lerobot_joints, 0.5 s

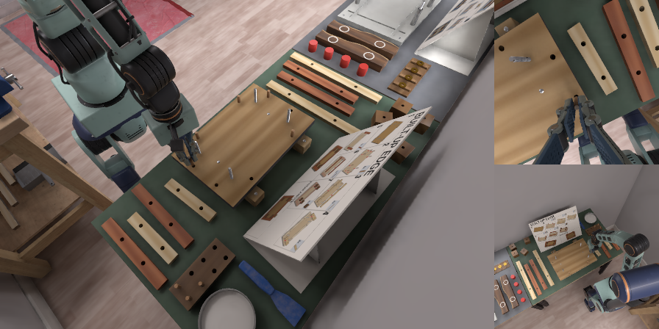R joints -6 10 4 133 -1 36 17, 359 57 111, 0 0 -100, -11 -99 0, 9. Torso joints 388. Base. Camera 751 -44 706, -40 29 -87, 66 75 -5
{"j1.pos": -5.6, "j2.pos": 10.1, "j3.pos": 4.3, "j4.pos": 133.2, "j5.pos": -1.2, "j6.pos": 36.5, "j7.pos": 17.4, "grip.pos": 6, "t1.pos": 387.9, "forward.pos": 0.0, "left.pos": 0.0, "turn_left.pos": 0.0}

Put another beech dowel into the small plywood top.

{"j1.pos": -5.5, "j2.pos": 10.8, "j3.pos": 4.2, "j4.pos": 133.4, "j5.pos": -1.3, "j6.pos": 35.6, "j7.pos": 17.3, "grip.pos": 0, "t1.pos": 387.9, "forward.pos": 0.0, "left.pos": 0.0, "turn_left.pos": 0.0}
